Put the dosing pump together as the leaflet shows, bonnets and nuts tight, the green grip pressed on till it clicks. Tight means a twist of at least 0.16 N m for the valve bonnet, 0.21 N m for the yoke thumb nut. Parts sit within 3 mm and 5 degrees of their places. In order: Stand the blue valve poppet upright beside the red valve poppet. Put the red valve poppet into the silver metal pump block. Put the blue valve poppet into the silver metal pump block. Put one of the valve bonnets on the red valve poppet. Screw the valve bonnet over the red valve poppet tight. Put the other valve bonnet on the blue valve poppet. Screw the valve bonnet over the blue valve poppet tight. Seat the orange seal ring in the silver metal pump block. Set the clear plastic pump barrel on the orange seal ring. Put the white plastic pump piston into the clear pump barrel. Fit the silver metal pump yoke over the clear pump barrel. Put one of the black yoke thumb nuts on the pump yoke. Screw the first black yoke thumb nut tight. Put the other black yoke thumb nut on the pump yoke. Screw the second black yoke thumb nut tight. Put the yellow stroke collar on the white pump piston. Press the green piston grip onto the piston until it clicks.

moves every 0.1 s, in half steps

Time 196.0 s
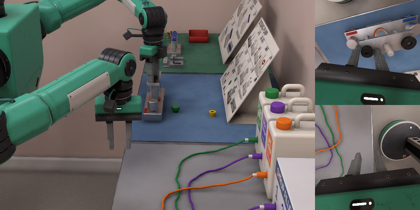C523 R478652543500600501400500494031e421606469 L498655675501600500544500590034e456588757

L497498500500378500500e500486497
L497500500497376500500
L499498502498378499500e499486494
L499498502500378500500
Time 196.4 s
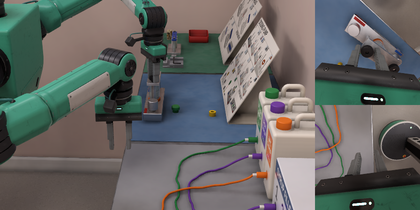C523 R478652543500600501400500494031e421606469 L498655675501600500448501586034e455585757

L497498500500376500500e501484493
L497498500500376500500
L499498502500376500500e499484494
L499498502498386499481
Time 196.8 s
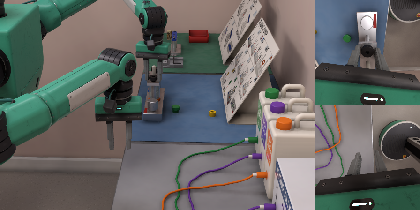C523 R478652543500600501400500494031e421606469 L498655675500600500401500513034e455582756

L499498502498426499500
hold
hold
L499498502500500500500
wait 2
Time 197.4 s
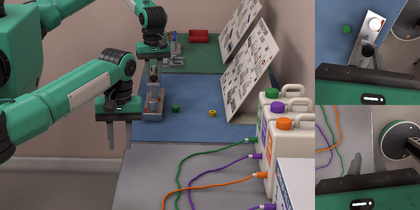C523 R478652543500600501400500494031e421606469 L498655675501600500402501481027e455581756

L499498502500550500500e504504498
L499498502500600500500
L497498500500622500500e504512501
L497498500500622500500
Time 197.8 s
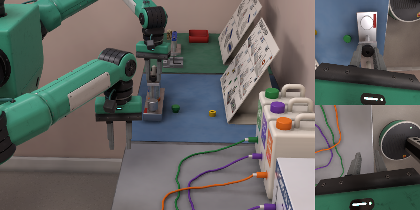C523 R478652543500600501400500494031e421606469 L499655675501600500407501536027e455583756

L497498500500624500500
L497498500500624500500e504514501
L496498502500624500500
L496498502500622500500e503512503
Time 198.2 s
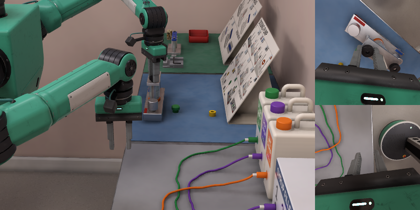C523 R478652543500600501400500494031e421606469 L499655675501600500459500591027e455586757

L496498502500624500500
L496498502500624500500e504512501
L496498502500624500500
L496498505500622500500e502508501
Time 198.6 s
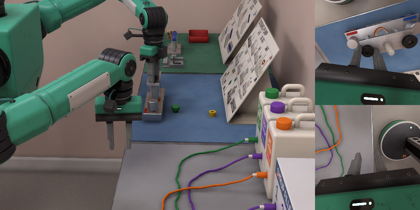C523 R478652542500600501400500494031e421606469 L499655675501600500555500583027e456589758

L496498505500624500500
L496498505500622500500
L496498505500624500500e503510500
L498498506500624500500
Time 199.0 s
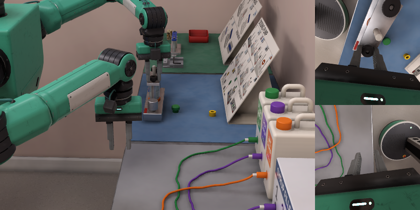C523 R478652542500600501400500494031e421606469 L498655675501600500598499521027e456591758

L498498506500624500500e500510503
L499498504500624500500
L499498504501624498500e503508500
L499498504501622498500
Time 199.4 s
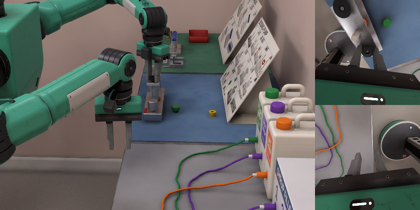C523 R478652542500600501400500494031e421606469 L498656675501600500569499428027e456593758

L499498504501622498500e502508501
L499498504500624500500
L500498503500624500500e502508501
L500498503501624498500
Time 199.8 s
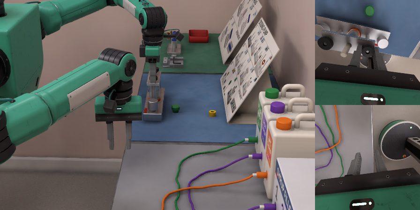C523 R478652543500600501400500494031e421606469 L498656675500600500488500401027e456595759

L500498503501622498500e502506501
L500498503501614498500
L502498501500572500500
L500498500500526500510
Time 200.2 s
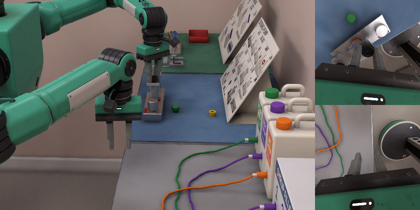C523 R478652543500600501400500494031e421606469 L498656675500600500424500435027e457597759

L500498500501502498507
L499498502501490498500
L497500500500450500500e501490496
L496498502498408499500
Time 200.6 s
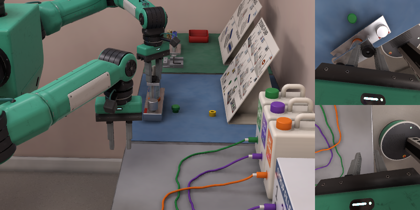C523 R478652543500600501400500494031e421606469 L499656675501600500432501426034e457596759

L497498500498386499500
L497498500500380500500e503494497
L499500502499380502500
L499498502500382500500e502488494
